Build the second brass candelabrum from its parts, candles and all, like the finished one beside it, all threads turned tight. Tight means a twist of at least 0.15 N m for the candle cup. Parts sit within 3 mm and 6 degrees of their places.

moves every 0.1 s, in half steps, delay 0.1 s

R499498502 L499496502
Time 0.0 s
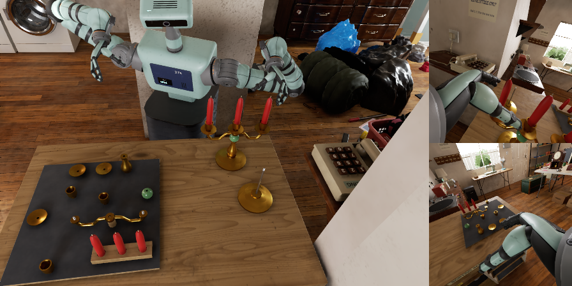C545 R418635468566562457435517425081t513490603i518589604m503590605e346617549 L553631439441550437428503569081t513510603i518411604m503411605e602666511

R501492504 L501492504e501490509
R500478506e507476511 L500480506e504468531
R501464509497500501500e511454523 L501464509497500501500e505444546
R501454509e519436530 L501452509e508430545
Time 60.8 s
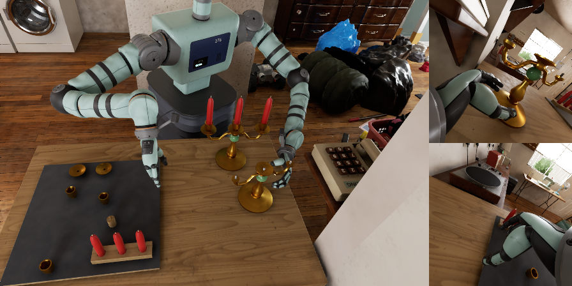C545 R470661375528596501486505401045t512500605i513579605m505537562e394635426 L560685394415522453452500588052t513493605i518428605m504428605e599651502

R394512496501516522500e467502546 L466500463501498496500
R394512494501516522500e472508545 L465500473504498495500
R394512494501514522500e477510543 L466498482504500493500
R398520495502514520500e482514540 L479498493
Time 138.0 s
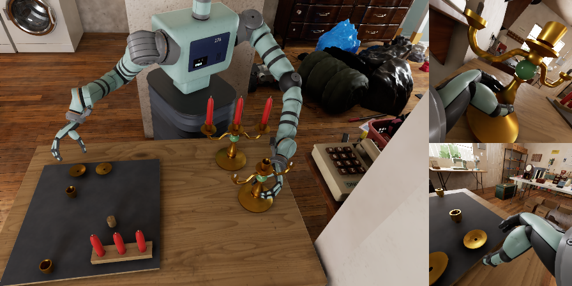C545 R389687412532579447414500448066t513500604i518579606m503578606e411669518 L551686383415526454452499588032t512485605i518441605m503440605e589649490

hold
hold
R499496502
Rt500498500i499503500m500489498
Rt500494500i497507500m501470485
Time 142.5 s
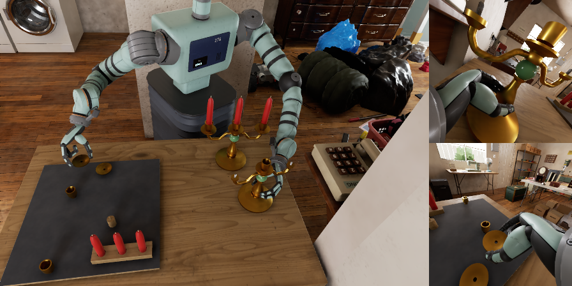C545 R405676398540579453423501436032t512508604i512569605m505537554e395663506 L551686383415526454452500588032t513485605i517441605m504440605e589649490

R577450478498462499500
R577452478500462500500
R580452476500462500500
R578450476498464499500
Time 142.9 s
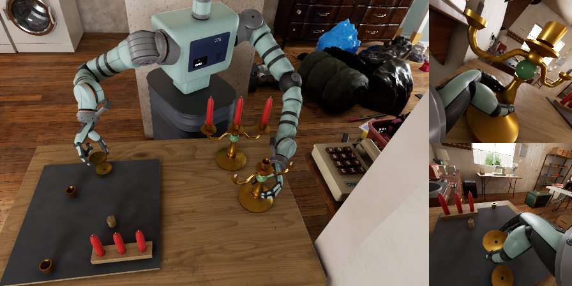C545 R422666393551579466444501417033t512508604i512569605m505538553e385656494 L551686383415526454452500588032t513485605i517441605m504440605e589649490

R577450478498464499500
R579450478501462498500
R578450476501462498500
R578450476498464499500
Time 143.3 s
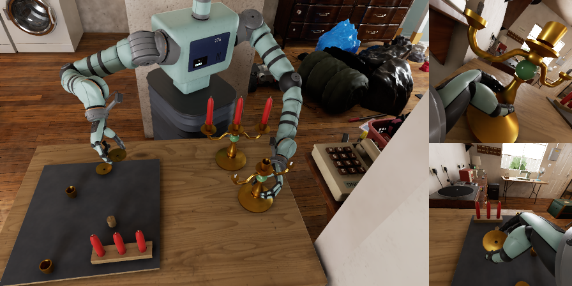C545 R440656388559579482469501405033t512508604i512569605m505538553e378648477 L551686383415526454452500588032t513485605i517441605m504440605e589649490

R578452476498464499500e502466408
R580452476500464500500e509464404
R579450478500464500500
R579450478499464497500
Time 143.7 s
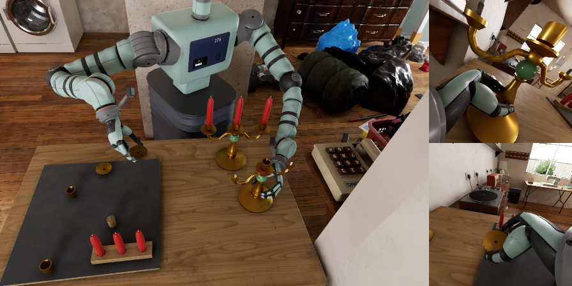C545 R457646383561579499496501400033t512508604i512569605m505538553e378639456 L551686383415526454452499588032t513485605i517441605m504440605e589649490

R580452476499464497500
R586454478498464499500
R595458482498464499500
R601466488501468498500
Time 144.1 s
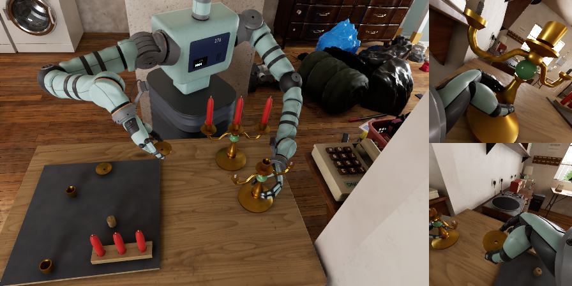C545 R476637378559579515524501403033t512508604i512569605m505538553e384626437 L551686383415526454452500588032t513485605i517441605m504440605e589649491

R601476494501474498500 Lt501479495i500512497
R587484498499482497500e553416450
R570490500499490497500e547472455
R564494503499492497500e545534448
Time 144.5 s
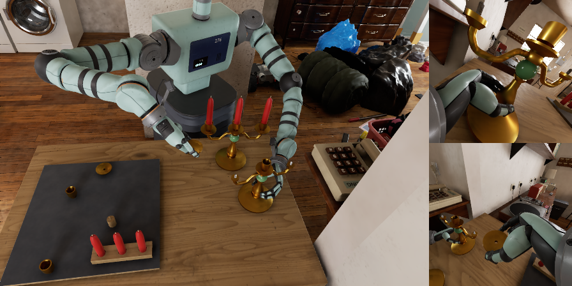C545 R496633377555579526541502409033t512508604i512569605m505538553e395606423 L551686383415526454452499588032t513485605i518441605m504440605e589649491

R580502508498490499500
R599508513498490499500
R608512518500494500500
R607514522500496500500
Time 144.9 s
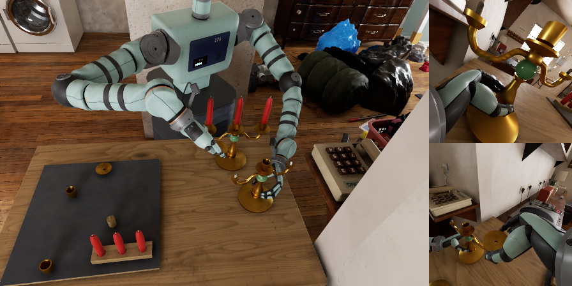C545 R515635379554579530547501412033t512508604i512569605m505538553e409616410 L551686383415526454452499588032t513485605i518441605m504440605e589649491

R604518525
R601522526
R602524524
R602524524
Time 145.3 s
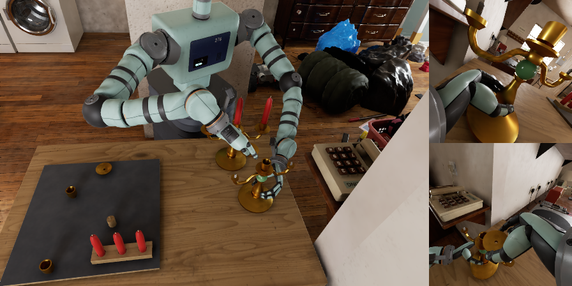C545 R537639383553579530548502412033t512508604i512569605m505538553e429625401 L551686383415526454452499588032t513485605i518441605m504440605e589649491

R601524526
R601526526
R595528524
R587530519
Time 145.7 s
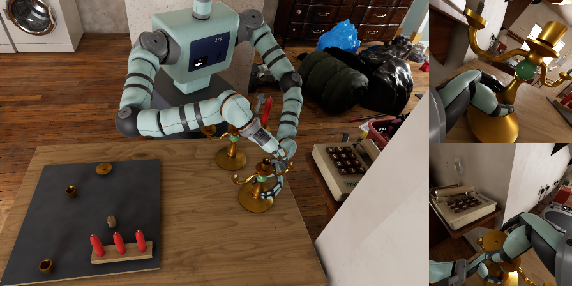C545 R559645388553579530548502412033t512508604i512569605m505538553e451631398 L551686383415526454452499588032t513485605i518441605m504440605e589649491

R563532513
R538532507
R518520504
R503506503
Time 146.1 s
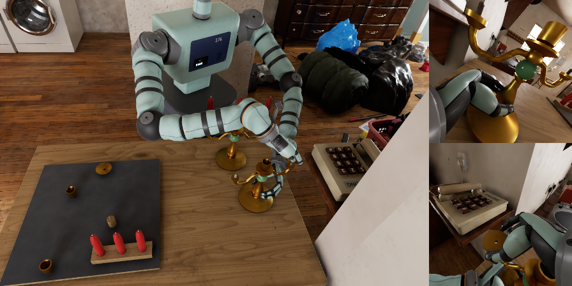C545 R572652390553579530548501412033t512508604i512569605m505538553e464636400 L551686383415526454452499588032t513485605i518441605m504440605e589649491

hold
hold
hold
R500500500
R501504498
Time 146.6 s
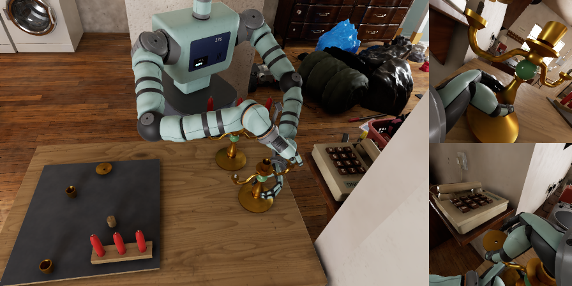C545 R572653390553579530548501412033t512508604i512569605m505538553e465636401 L551686383415526454452499588032t513485605i518441605m504440605e589649491

R500504500
R499502502 Lt503479495
R499502502t499509500i501491500
R499502502
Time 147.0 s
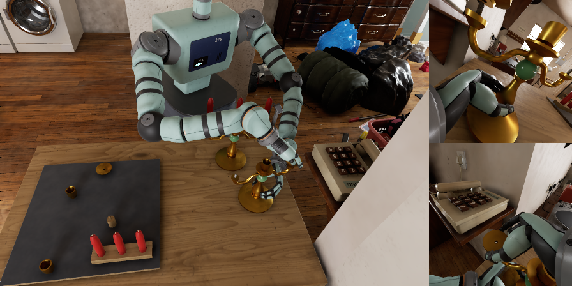C545 R572654389553579530548501412033t512508604i512569605m505538553e465637401 L551686383415526454452499588032t513485605i518441605m504440605e589649491

R499502502
R499502504
hold
R499498502
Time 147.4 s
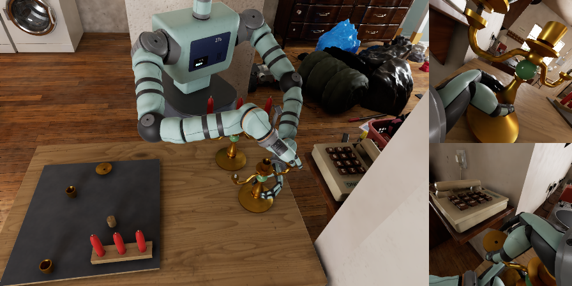C545 R572656389553579530548501412033t511508605i513569606m505538553e464638401 L551686383415526454452499588032t513485605i518441605m504440605e589649491

R499498502t502509500i501491499
hold
hold
hold
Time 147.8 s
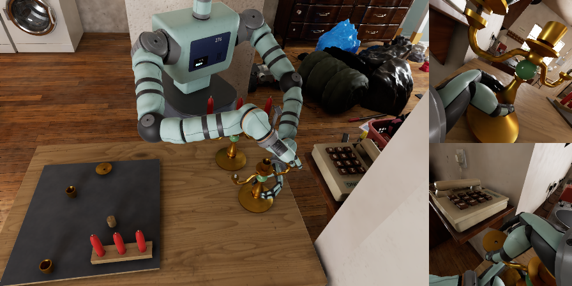C545 R572656389553579530548501412033t511508605i513569605m505538553e464638401 L551686383415526454452499588032t513485605i518441605m504440605e589649491

R499496504
R499498504
R499502504
R499504504
R499506504
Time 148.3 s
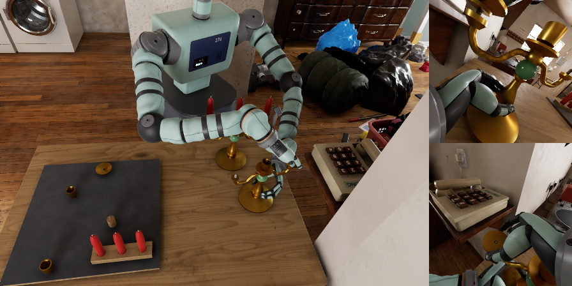C545 R572657389553579530548501412033t512508605i513569605m505538553e464638401 L551686383415526454452499588032t513485605i518441605m504440605e589649491

R499506504
hold
hold
hold
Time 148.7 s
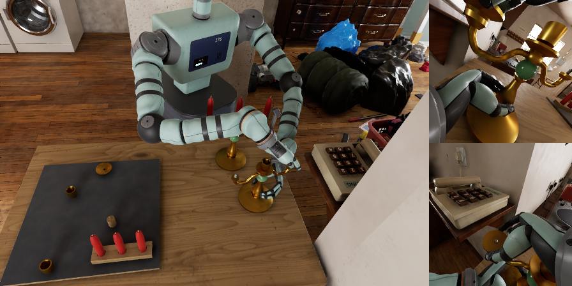C545 R572658389553579530548501412033t512508605i513569605m505538553e464639402 L551686383415526454452499588032t513485605i518441605m504440605e589649491

Rt501505500i500496500
Rt499500500i500499500
Rt500499500i500501500
Rt500498500i500501500
Rt500498500i500502500
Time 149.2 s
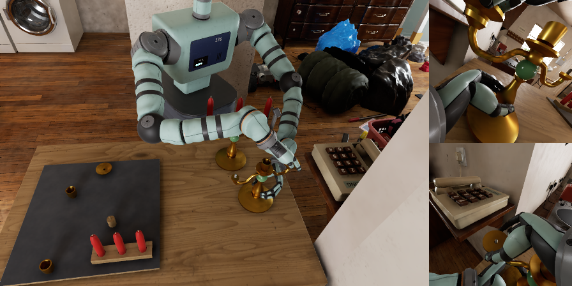C545 R572658389553579530548501412035t512506605i513570605m505538553e464639402 L551686383415526454452499588032t513485605i518441605m504440605e589649491

Rt500497500i500503500
Rt500493500i500508500m500499504
Rt501495500m500498506
Rm500499507
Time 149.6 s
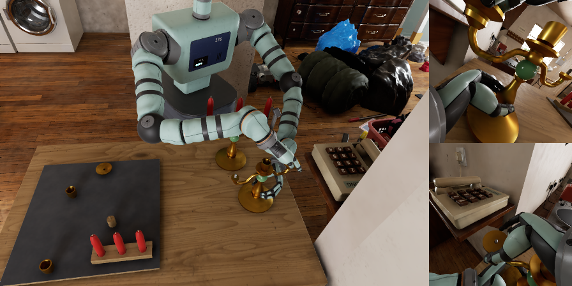C545 R572658389553579530548501412042t512502605i513575606m505537554e464639402 L551686383415526454452499588032t513485605i518441605m504440605e589649491

Rm500500505
Rm500500504
hold
Rm500500502
hold
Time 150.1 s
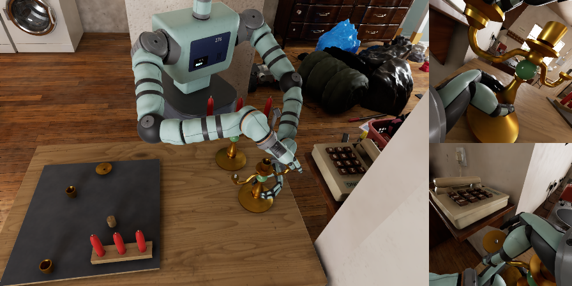C545 R572658389553579530548501412045t513500605i513578606m505536562e464639402 L551686383415526454452499588032t513485605i518441605m504440605e589649491

hold
R483476494
R463454485
R436448483500496500500
R413452483500490500500
